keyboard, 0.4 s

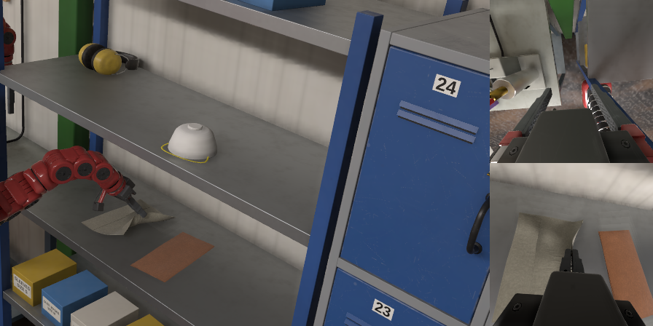R -181 1001 1679, 51 78 37, 72 -15 -68, 2. L -680 821 1949, 0 100 0, 77 0 -64, 80. Camera 1057, 6 43 90, 99 -13 0

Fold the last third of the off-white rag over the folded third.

R> a33 r4 w31 k11 l11 x2
